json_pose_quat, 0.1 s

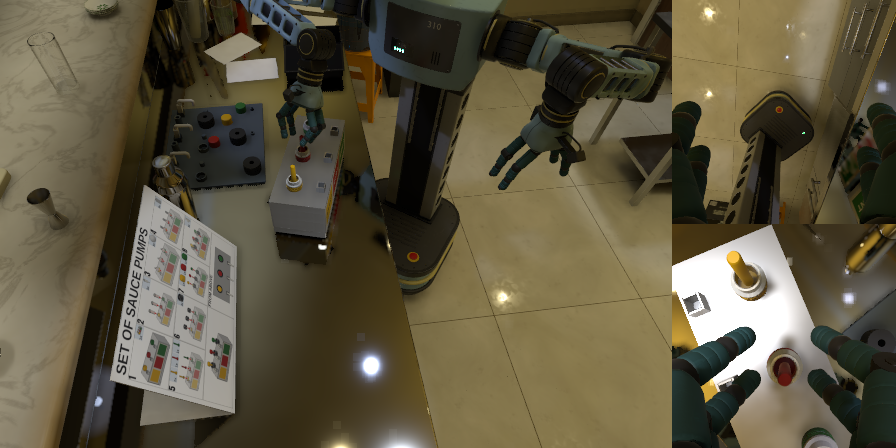R 464 -151 216, 44 -1 -90, -1 -100 0, 38, tips 18 -27 131, 19 27 131, -19 26 131, -19 -26 131. L 423 380 337, -1 0 -100, 73 -69 0, 112, tips 19 66 131, 19 -66 131, -19 -66 131, -19 66 131. Base. Camera 1162 379 1000, -52 -31 -80, -51 86 0
{"right": {"position": [0.464, -0.151, 0.216], "rotation": [0.002, 0.975, -0.005, 0.223], "gripper": 0.038, "thumb": [0.018, -0.027, 0.131], "index": [0.019, 0.027, 0.131], "middle": [-0.019, 0.026, 0.131], "ring": [-0.019, -0.026, 0.131]}, "left": {"position": [0.423, 0.380, 0.337], "rotation": [0.000, -0.919, -0.395, 0.003], "gripper": 0.112, "thumb": [0.019, 0.066, 0.131], "index": [0.019, -0.066, 0.131], "middle": [-0.019, -0.066, 0.131], "ring": [-0.019, 0.066, 0.131]}, "base": [0.000, 0.000, 0.000]}

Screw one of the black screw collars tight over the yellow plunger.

{"right": {"position": [0.466, -0.171, 0.249], "rotation": [-0.006, 0.980, 0.040, 0.197], "gripper": 0.048, "thumb": [0.018, -0.032, 0.131], "index": [0.019, 0.032, 0.131], "middle": [-0.019, 0.032, 0.131], "ring": [-0.019, -0.032, 0.131]}, "left": {"position": [0.422, 0.380, 0.337]}}
